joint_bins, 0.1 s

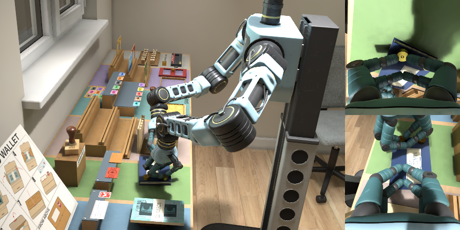R joints 29 6 -54 81 64 -68 30, 378 140 44, -18 69 -71, 97 25 0, 0, tips 18 -6 130, 19 7 130, -19 9 130, -19 -5 130. L joints 39 69 -76 120 56 -61 -87, 360 234 15, 10 -13 -99, 79 61 0, 11, tips 19 13 107, 19 -14 106, -19 -5 104, -19 6 104. Torso joints 711. Base. Camera 207 1393 795, 10 -90 -42, -99 -13 6

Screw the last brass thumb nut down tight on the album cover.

128 128 128 128 128 128 128 0 128 128 128 128 128 128 128 128 128 128 128 128 128 128 127 127 128 128 124 0 128 130 129 128 126 130 128 126 129 128 130 129 128 128 128 128
